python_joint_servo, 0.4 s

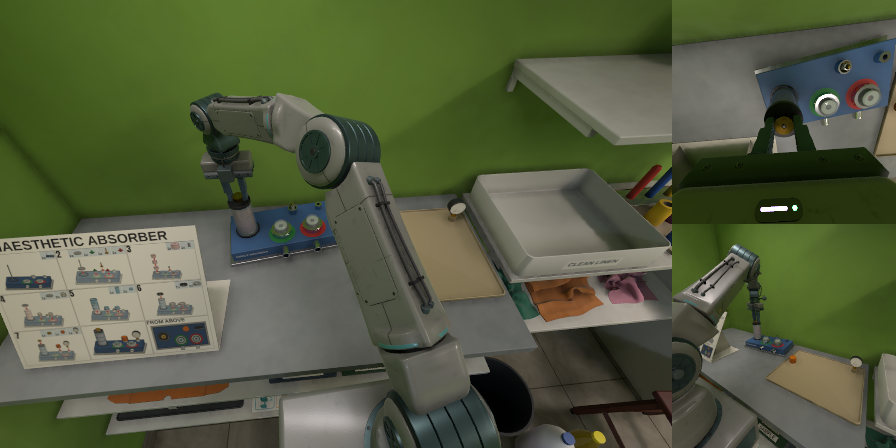R joints -11 53 36 61 -29 75 -134, 636 304 183, -1 0 -100, -6 -100 0, 26. Torso joints 592. Base. Camera 2 139 723, 67 -10 -73, -15 -99 0
arm.servo_j([-0.186, 0.920, 0.628, 1.062, -0.500, 1.302, -2.336])
arm.gripper.move(0.026)
torso.move(0.592)
base.move(0.000, 0.000, 0.000)

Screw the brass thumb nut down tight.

arm.servo_j([-0.232, 0.893, 0.518, 1.068, -0.407, 1.274, -1.833])
arm.gripper.move(0.000)
